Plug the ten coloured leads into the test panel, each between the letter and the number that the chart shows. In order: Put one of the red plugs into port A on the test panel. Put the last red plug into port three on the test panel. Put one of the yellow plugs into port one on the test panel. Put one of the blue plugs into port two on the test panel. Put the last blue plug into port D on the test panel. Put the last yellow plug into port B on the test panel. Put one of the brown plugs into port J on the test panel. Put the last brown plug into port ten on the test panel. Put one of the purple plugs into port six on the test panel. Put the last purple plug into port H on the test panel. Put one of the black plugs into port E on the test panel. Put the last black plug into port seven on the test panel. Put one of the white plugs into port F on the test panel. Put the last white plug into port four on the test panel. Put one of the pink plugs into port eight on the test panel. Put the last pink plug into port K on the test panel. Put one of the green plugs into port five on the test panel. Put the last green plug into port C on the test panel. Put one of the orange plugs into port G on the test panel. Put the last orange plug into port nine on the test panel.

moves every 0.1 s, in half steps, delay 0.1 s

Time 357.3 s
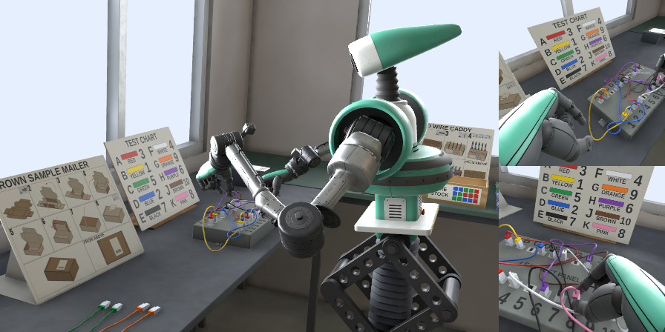C512 R523639756477587457408495539002t514534625i516557627m507545565r490543557l478541552e631563789 L490608670533587537574501432009t515470624i515436625m506456574r490460566l479461559e535601571

hold
hold
hold
hold
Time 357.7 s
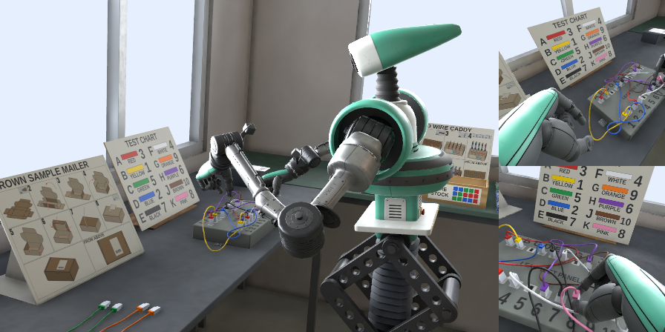C512 R522639756477587457408495539002t514534625i516557627m507545565r490543557l478541552e631563789 L490609670533587537574501432009t515470624i515436625m506456574r490460566l479461559e535601571

hold
hold
hold
hold
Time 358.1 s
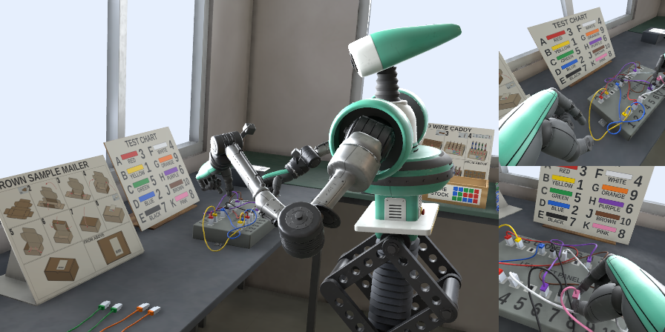C512 R522639756477587457408495539002t514534625i516557627m507545565r490543557l478541552e631563789 L490609670533587537574501432009t515470624i515436625m506456574r490460566l479461559e535601571

R500500500498500498500
R500498500497500496500
hold
hold
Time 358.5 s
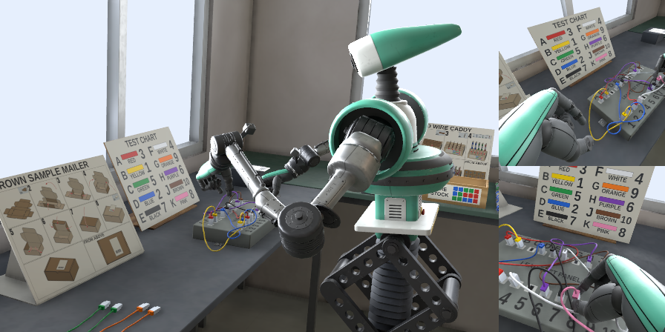C512 R522639756478587456408497539002t514534625i516557627m507545565r490543557l478541552e631563789 L490609670533587537574501432009t515470624i515436625m506456574r490460566l479461559e535601571

hold
hold
hold
hold
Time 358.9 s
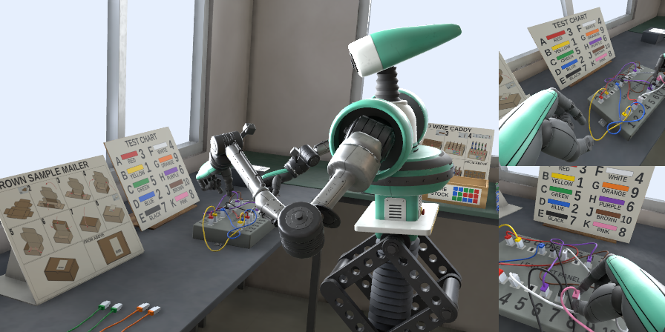C512 R523639756478587456408497539002t514534625i516557627m507545565r490543557l478541552e631563789 L490609670533587537574501432009t515470624i515436625m506456574r490460566l479461559e535601571

hold
hold
hold
hold
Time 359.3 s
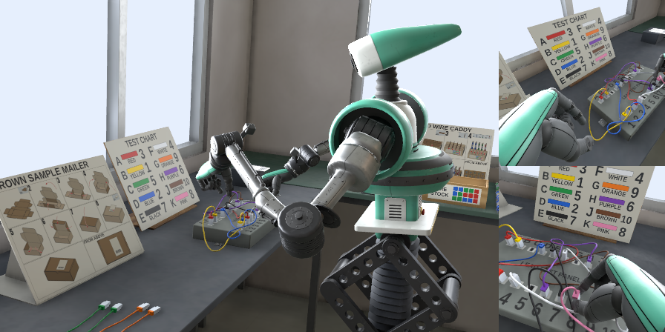C512 R523639756478587456408497539002t514534625i516557627m507545565r490543557l478541552e631563789 L490609670533587537574501432009t515470624i515436625m506456574r490460566l479461559e535601571

hold
R500502502500502498500
R500506502
R500508500
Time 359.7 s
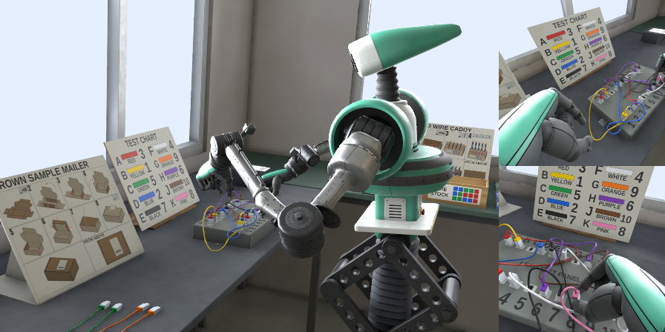C512 R522639756479587456408498540002t514534625i516557627m507545565r490543557l478541552e631563789 L490608670533587537574501432009t515470624i515436625m506456574r490460566l479461559e535601571

R502508500
R502508502t502512497i502488496
R501508504t502513496i502487495
R501508504t502515496i503485495m500500499r500500499l500500499
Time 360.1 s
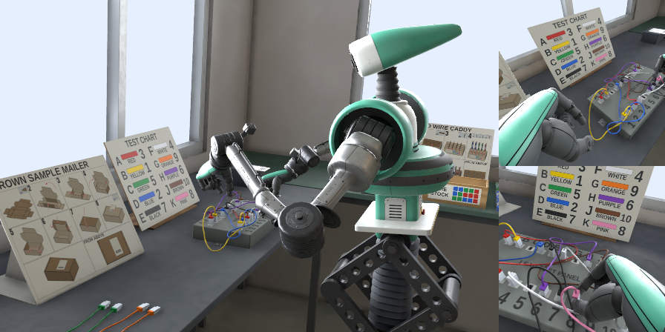C512 R523640756479587457408497540001t514534625i516557626m507545565r490543557l479541552e630564789 L491608670533587537574501432009t515470624i515436625m506456574r490460566l479461559e535601571

R503510504t502516495i503484495
R503512504t502518494i503483494
Rt502519494i502482493m500500499
Rr500501499
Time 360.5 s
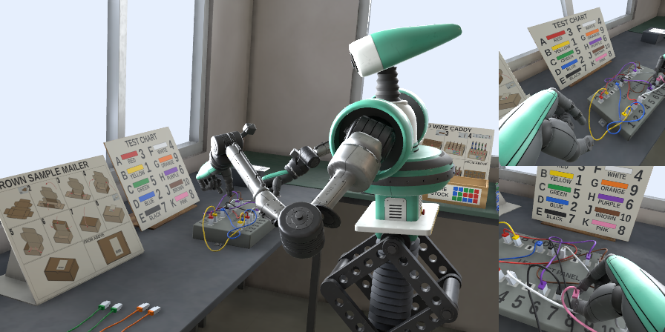C512 R523640757478587456408497540001t515534625i517556627m507545564r490543556l478541551e630564789 L491608670533587537574501432009t515470624i515436625m506456574r490460566l479461559e535601571

hold
hold
hold
hold
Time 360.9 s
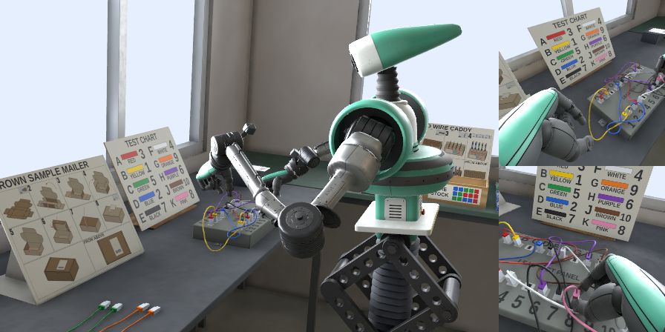C512 R523640757478587456408497540001t515534625i516556626m507545563r490543556l478541551e630564789 L490608670533587537574501432009t515470624i515436625m506456574r490460566l479461559e535601571

hold
hold
hold
hold
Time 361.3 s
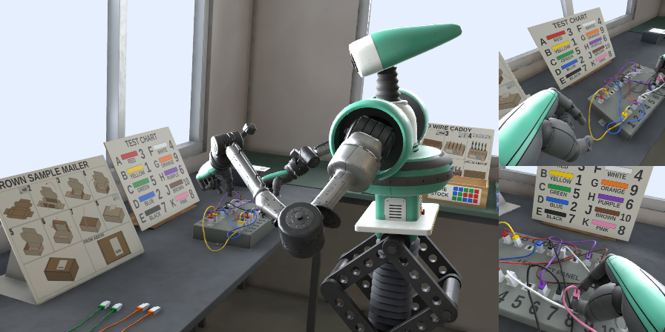C512 R523640757478587456408497540001t515534625i516556626m507545563r490543556l478541551e630564789 L490608670533587537574501432009t515470624i515436625m506456574r490460566l479461559e535601571

hold
Rt502522492i504479491
Rt503531487i506470485
R502512502t504534485i507467483
R502516502t504535484
R502520502
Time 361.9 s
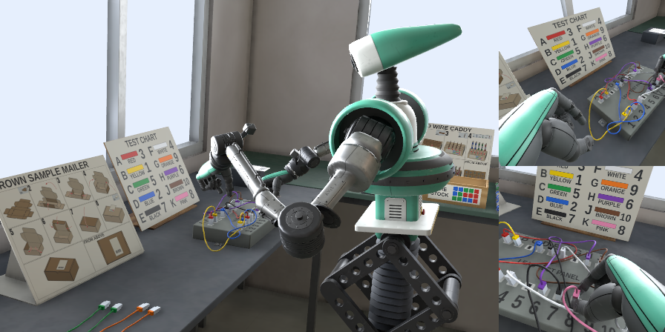C512 R523641757478587456408497540001t515534625i516556626m507545563r490543556l478541551e630564789 L490608670533587537574501432009t515470624i515436625m506456574r490460566l479461559e535601571

R502522502
R502526502498500498500
R502530502
R502528502
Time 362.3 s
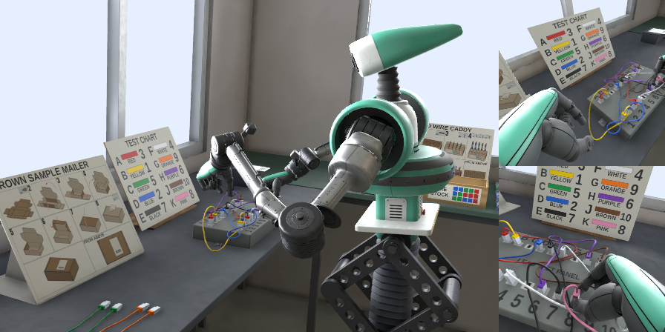C512 R523641757478587457408497540001t516535625i516556626m507545563r490543556l478541551e630564789 L491608670533587537574501432009t515470624i515436625m506456574r490460566l479461559e535601571

R502528502
hold
R502528502
hold
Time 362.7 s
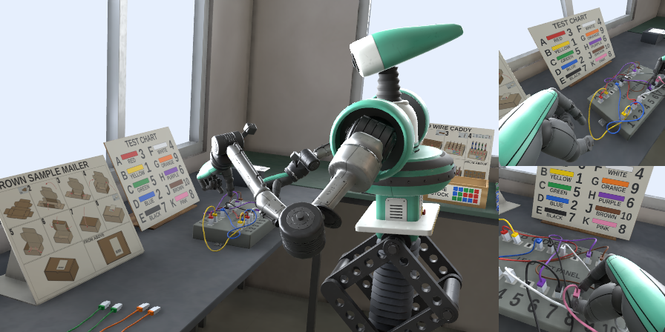C512 R523642757478587457408497540001t516535625i516556626m507545563r490543555l479541550e629565789 L491608670533587537574501432009t515470624i515436625m506456574r490460566l479461559e535601571

hold
R502512502t503534485
R502502500t502525490i505476489m500500502r499499502l500499502
R502500500498500498500t500508496i501493496m500499507r500498506l500498505
Rt499496499i499506499m500499506r500499506l501497506
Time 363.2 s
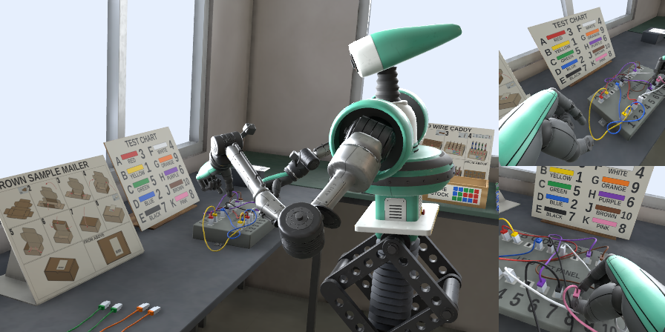C512 R523642757479588457408498540001t515535625i516556626m507545564r490542557l478541551e630564789 L490609670533587537574501432009t515470624i515436625m506456574r490460566l479461559e535601571

Rt499495499i499508499m500499508r500498508l500499507
R502498502t500495500i499508499r500499507l500500507
R501484504i499505500r500498505
R503464510i500501500m499500502r500500504l500500504
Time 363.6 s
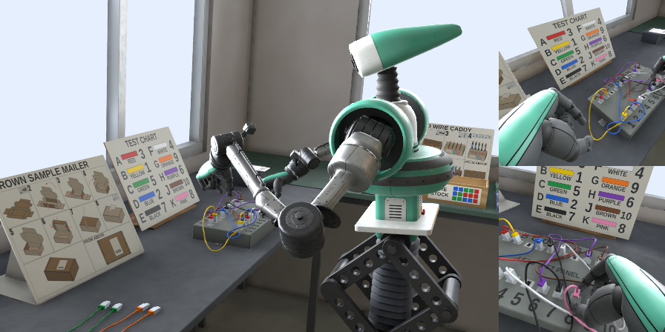C512 R523641757479588457408498540008t515530624i515564625m507543573r490540566l479539558e630564789 L491608670533587537574501432009t515470624i515436625m506456574r490460566l479461559e535601571

R507438521502500498500r500500501l500500503
R516420532511502495500r500501499l500500501
R536428555530508488500t500501500r500500498l500500499
R549452577545512479500e542484485 Le500500500
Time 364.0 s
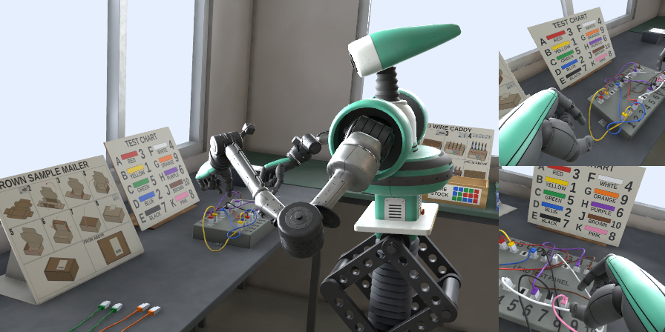C512 R526629763481590462409498541010t515529624i515565625m506543574r490540567l479539561e636560788 L490608671533587537574501432009t515470624i515436625m506456574r490460566l479461559e535601571

R553490589554514474500e528496489
R551524593556514471500l500500499
R553548595556514469500
R551554595556514469500
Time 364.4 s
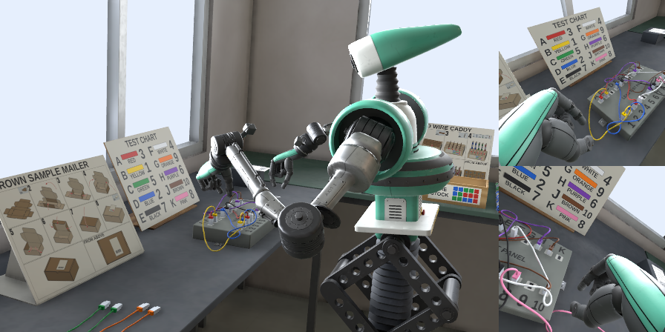C512 R537629782496600499413497549009t515530624i515565625m506543574r490540566l479539560e642558786 L490608670533587537574501432009t515470624i515436625m506456574r490460566l479461559e535601571

R553548595557516467500
R553538595557516465500
R551530595555514464500
R549528593553514464500
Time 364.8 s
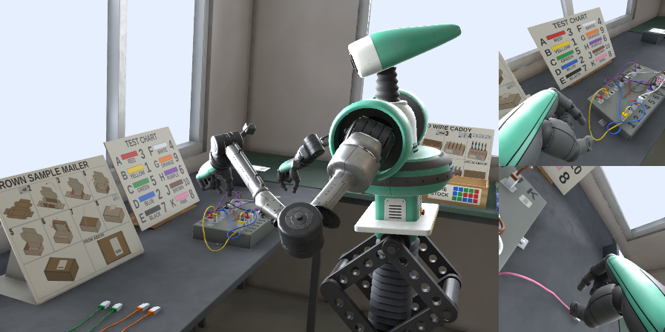C512 R548637803519591536417495556009t515530624i515565625m506543574r490540566l479539560e638560787 L490608670533587537574501432009t515470624i515436625m506456574r490460566l479461559e535601571

R541530578544512469500
R531532560533510476500
R518536534520506486500
R508536513
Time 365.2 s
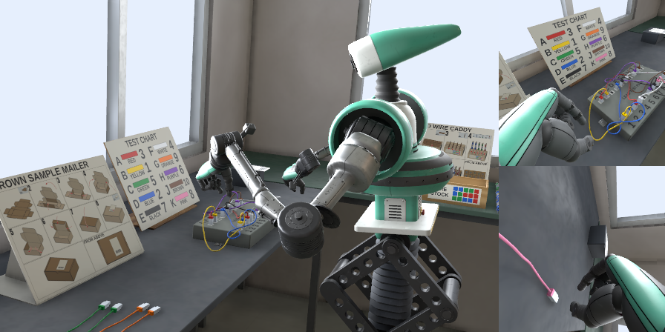C512 R556642819539573556421494561009t515530624i515565625m506543574r490540566l479539560e631564789 L490608670533587537574501432009t515470624i515436625m506456574r490460566l479461559e535601571

R502526500
hold
R500502500
hold
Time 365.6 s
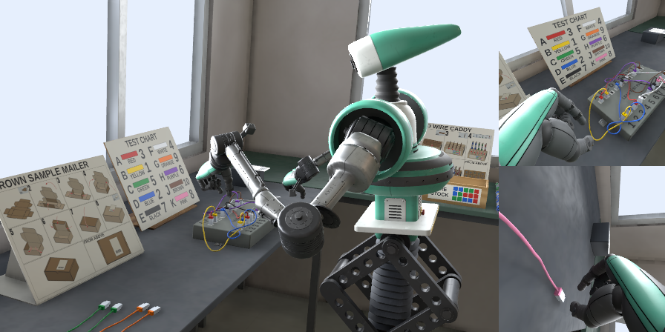C512 R557647820540572558421494561009t515530624i515565625m506543574r490540566l479539560e628566789 L490608670533587537574501432009t515470624i515436625m506456574r490460566l479461559e535601571

R500502500
R500514502
R500526502502500498500e481502504
R502532502e475506503
R500530502e482508502
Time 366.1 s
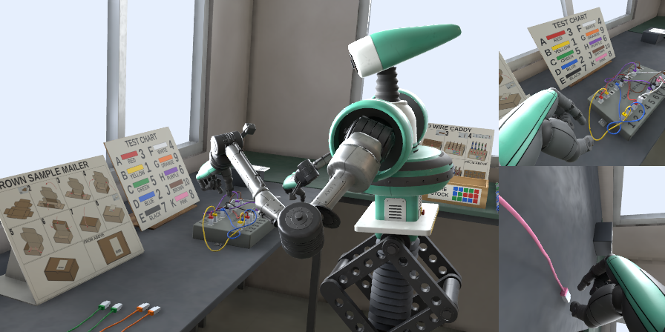C512 R557650820540571558421494561009t515530624i515565625m506543574r490540566l479539560e627567790 L490608670533587537574501432009t515470624i515436625m506456574r490460566l479461559e535601571

R502532498e486512500
R500524500e490514499
R500514500e494508499
hold
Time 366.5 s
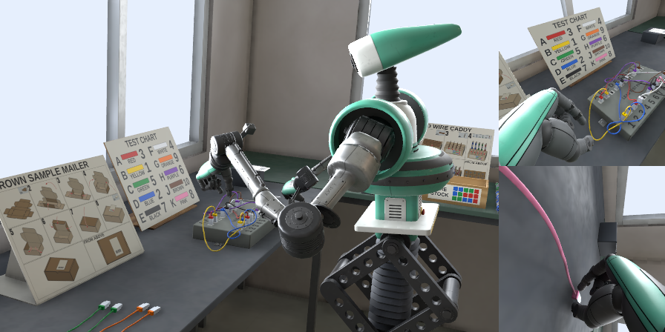C512 R556655820540571558421494561008t512530624i515565625m506543574r490540566l479539560e623569790 L490608670533587537574501432009t515470624i515436625m506456574r490460566l479461559e535601571

hold
Rt504505499i501495499m500500499r500501499l500500499
Rt504510498i501491498m500500497r500500497l501500497
Rt504514496i502487496
R504504500t504512497i502488496m500500497r500500497l501501497
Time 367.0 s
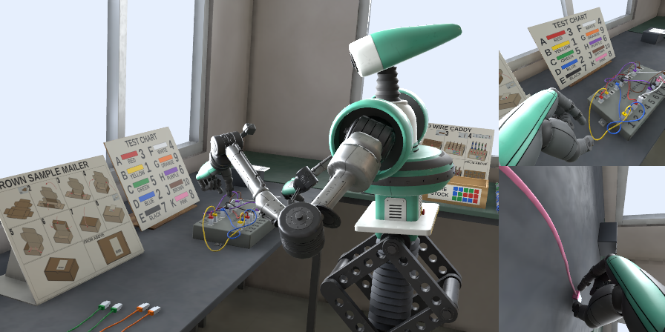C512 R556655820540570559421494561005t512533623i515563625m506543573r490540565l479539559e623569790 L490609670533587537574501432009t515470624i515436625m506456574r490460566l479461559e535601571

Ri502488497m500500497r500500497l501501497
Ri502489497m500500497r500500497
Rm500500497r500500497l500500498
Rt502508497i502488496m500500497r500500497l500500498
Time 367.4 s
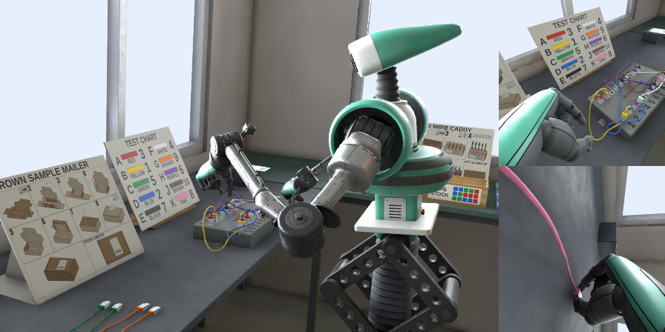C512 R556655820540571559421493561000t513538622i516561625m506543570r490540562l479540555e623569790 L490609670533587537574501432009t515470624i515436625m506456574r490460566l479461559e535601571

Rm500500497l500500498
R502502500m500500497r500501498l500501498
R502486500
R500466498498500500500t502508498m500501498r499501499l500501499
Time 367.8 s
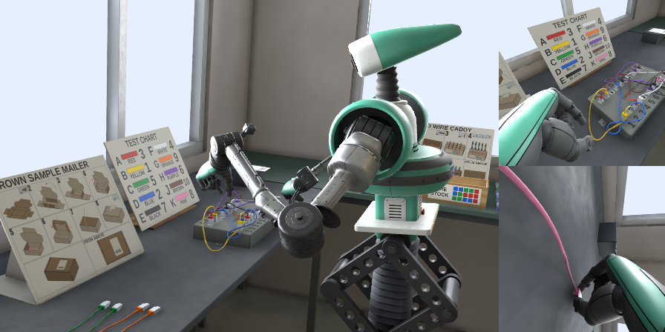C512 R556655820540571559421493561000t514538622i516561625m506544566r491540558l479540552e623569790 L490609670533587537574501432009t515470624i515436625m506456574r490460566l479461559e535601571

R493442493493498505500t501507498i501491497m500501498r499501499l500501499
R482434484484496512500t501503500i500496499
R461442471469494522500t501503500i500498500r500502499
R443460459456490533500t501505499i500496499
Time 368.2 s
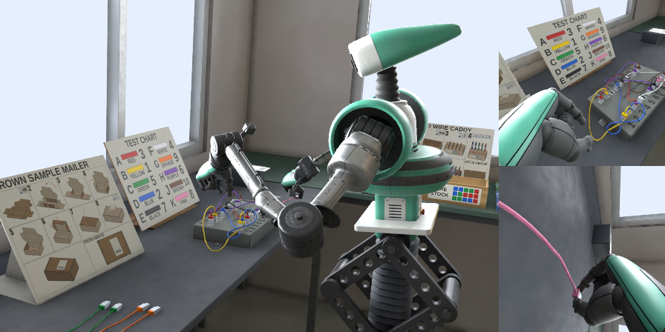C512 R555647819538573557421494561001t514536623i516560624m506545564r490541557l478541551e629565789 L490609671533587537574501432009t515470624i515436625m506456574r490460566l479461559e535601571

R433470453447488536500t501507498i501494498
R433472451445488537500t501507497i501492497
R432470451445488537500t501509497i501491497
R432470451443488537500t501510497i502490497
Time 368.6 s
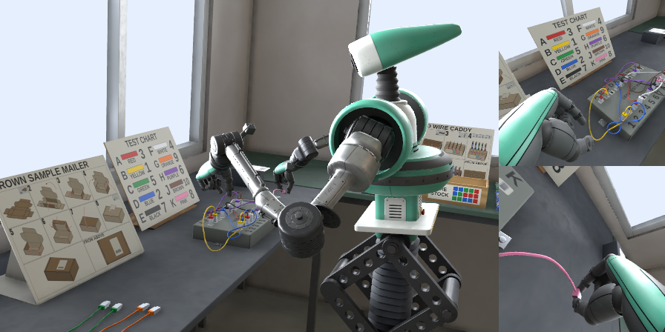C512 R542639808514595528417496556001t514536623i516560625m506545563r490543556l478542551e635561788 L490609670533587537574501432009t515470624i515436625m506456574r490460566l479461559e535601571

R432464451441488535500t501511497i502490497
R431458453441488533500i502489496
R431458453441488533500t502511496
R431464453442488531500i501488496
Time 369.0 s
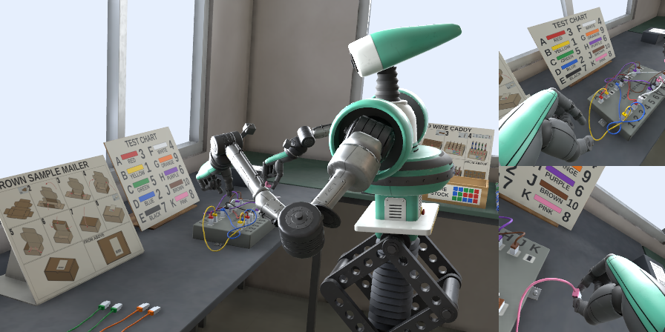C512 R527632796491599488414498551000t513537623i516560625m506545563r490543556l478542551e635560788 L490608670533587537574501432009t515470624i515436625m506456574r490460566l479461559e535601571

R431476455442490529500
R433490457444490527500
R442512465451492522500
R455530472462494517500
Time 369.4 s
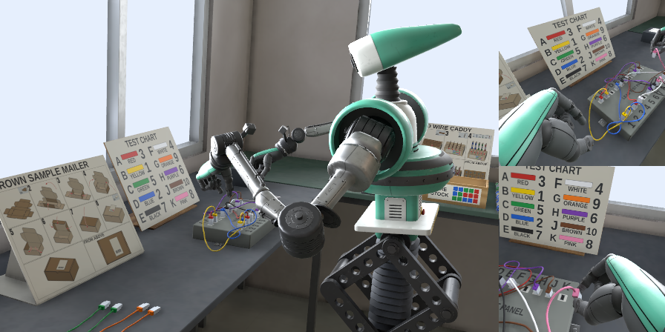C512 R513626785475583449410500544000t513537623i516560625m506544563r490543556l478542551e628562790 L490608670533587537574501432009t515470624i515436625m506456574r490460566l479461559e535601571

R474542483476496511500
R491542493
R500526498
Rt502509497i502491497
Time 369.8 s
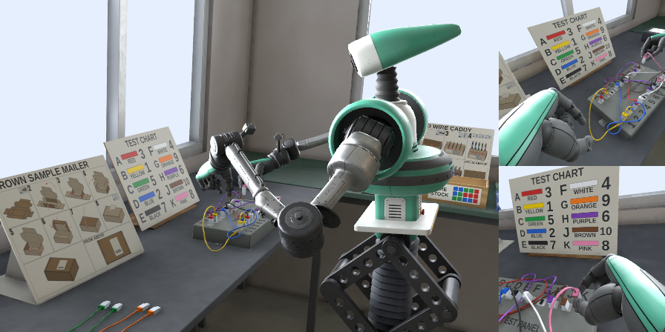C512 R506633781471569434409501541000t513537623i516560625m506544563r490543556l478542551e620569790 L490609671533587537574501432009t515470624i515436625m506456574r490460566l479461559e535601571

R500502500t501505499i501495499
Rt501504499i501496499
Ri500496499m500500501r500500501l500500501
hold
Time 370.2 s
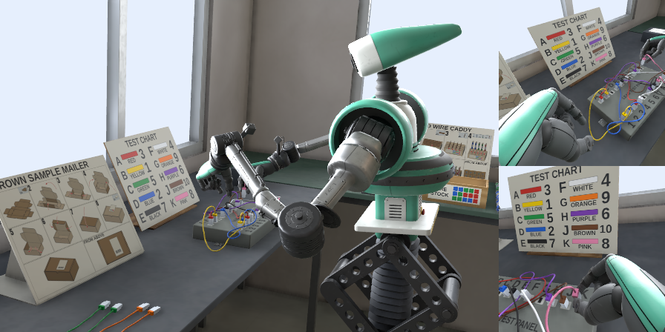C512 R506634780471569434409501541001t513536623i516560625m506544563r490543556l478542551e620569790 L490608670533587537574501432009t515470624i515436625m506456574r490460566l479461559e535601571

R502502498500502500500m500500502
R502508496499506496500
R502516496499508494500
R500518498499506494500
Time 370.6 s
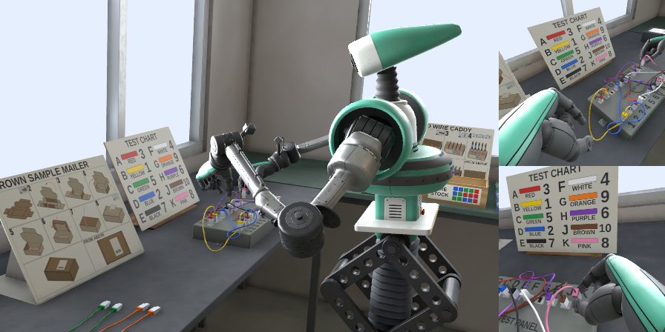C512 R507635780470569434409501542001t513536623i516560625m506544564r490543557l478542552e620569790 L490609670533587537574501432009t515470624i515436625m506456574r490460566l479461559e535601571

R500518498
R500510500
hold
hold
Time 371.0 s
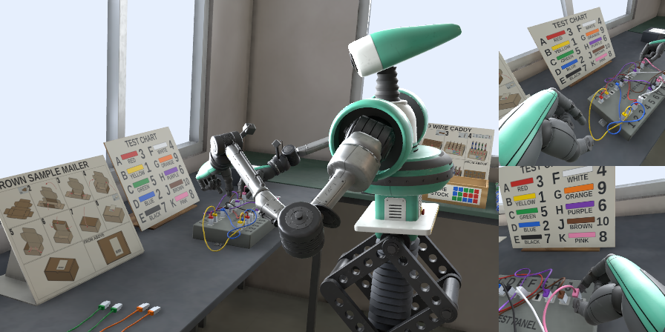C512 R507639780471570435411504545001t514536623i516560625m506544565r490543557l478542552e619570790 L490609670533587537574501432009t515470624i515436625m506456574r490460566l479461559e535601571

R500502500502500502500
R500506500501498504500
R502510500500498504500
R500510500
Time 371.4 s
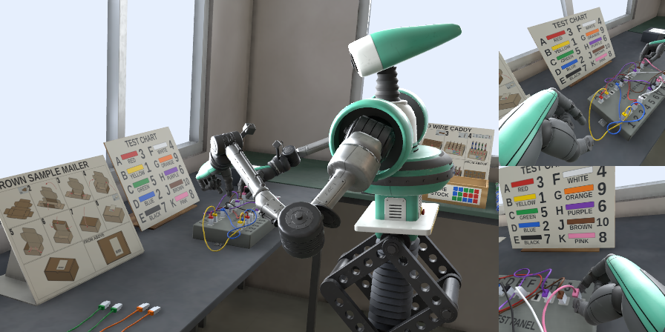C512 R507639780470570435411503545001t514536623i516560625m506544565r490543557l478542552e619570790 L490608670533587537574501432009t515470624i515436625m506456574r490460566l479461559e535601571

R500512498
R500512498t500505499i501495499l501499501
R502512498t499506498i501493498l501500500
R500504500t499505499i501495499m500500499r500500499
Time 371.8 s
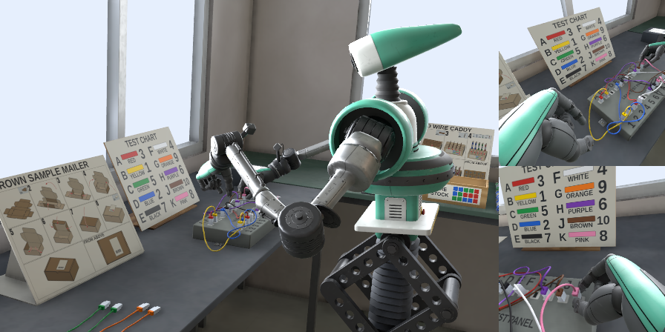C512 R507641780470569435410502544001t514536623i516561625m506544565r490543557l478541552e619572790 L490608670533587537574501432009t515470624i515436625m506456574r490460566l479461559e535601571

hold
Rt500506498i501493498
Rt501508497i501492497
Rt501509497i501490497m500501499l500500499
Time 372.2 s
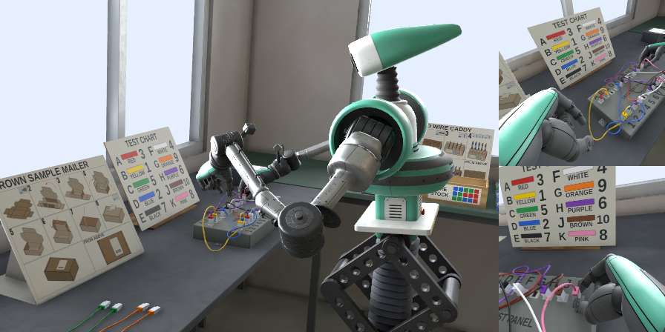C512 R507642780469569435410502544001t513537624i516560625m506544564r490543557l479542552e619572790 L490608670533587537574501432009t515470624i515436625m506456574r490460566l479461559e535601571

Rt501510497
Rt501508498i501492498
Rt500509497i501491497
Rt502517493i503482493m500499501l500500501
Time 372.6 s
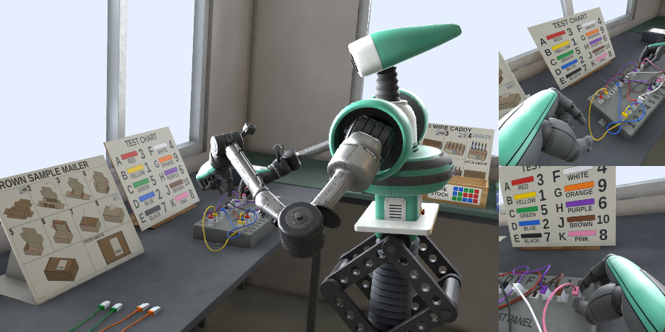C512 R507642780469569435410502544001t514537623i516560625m506545563r490543557l478542551e619572790 L490608670533587537574501432009t515470624i515436625m506456574r490460566l479461559e535601571

Rt503527487i504473487
R500504500i505473487
R498506498t502519493i502480492m500501499l500500499
R498512498t503520492i502477490r500501499
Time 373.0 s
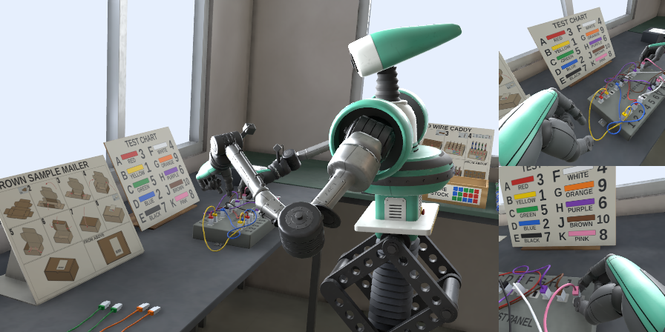C512 R507642780470569435410502544000t513538623i518559625m506544564r490543557l478542552e619572790 L490608670533587537574501432009t515470624i515436625m506456574r490460566l479461559e535601571

R498516498t504524490i504475489
R500520498t504527488i504473487
R498522498t503527487
R499524496
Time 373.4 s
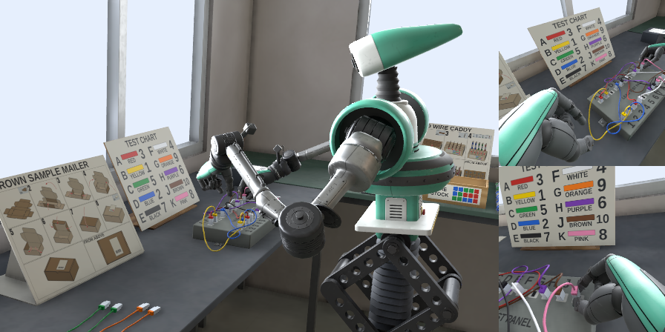C512 R507642780469569435410502545000t515538623i518559625m506545563r490543556l478542551e619573789 L491608670533587537574501432009t515470624i515436625m506456574r490460566l479461559e535601571

R499526494
hold
Rt503527488i504473487
hold
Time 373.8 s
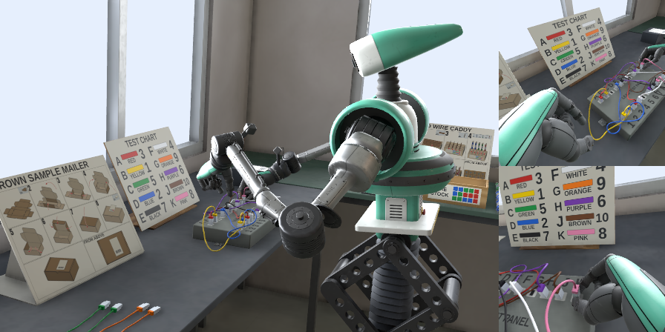C512 R507644780468569435411501545000t516538623i517559625m506545563r490543556l478542551e618574789 L491608670533587537574501432009t515470624i515436625m506456574r490460566l479461559e535601571

hold
R502510498t501520492i503480492
R504502502t500506498i501494498
R502502502t501499500i501500500
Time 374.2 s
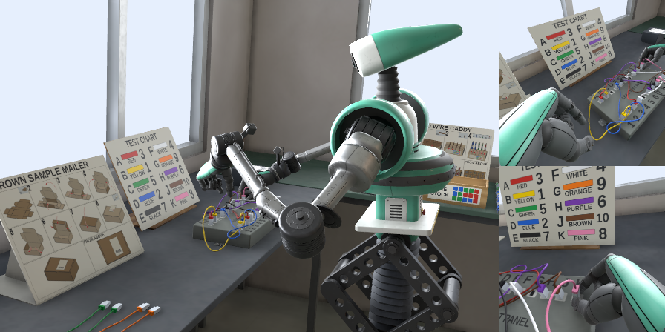C512 R507644780469569435410501544000t516537623i516559625m506545563r490543556l478542551e618574789 L491608670533587537574501432009t515470624i515436625m506456574r490460566l479461559e535601571

R502502502t501499500i501501500
Rt500498500i500501500
R500498500502500498500t500498500i500502500
R498490498509500495500
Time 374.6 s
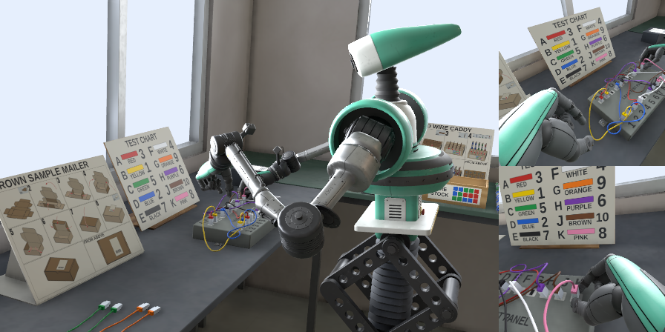C512 R507643780470569435410502544003t517535623i517561625m506545563r490543556l478542551e618573789 L490609670533587537574501432009t515470624i515436625m506456574r490460566l479461559e535601571

R497480496517500490500
R495470493526500487500t499498500i499500500m500500502r500499502l500499501
R495464493532500486500t499497501i499501500m500498507r500498506l501498505
R497466496530500486500m500498507r500499504l500499504e493460505
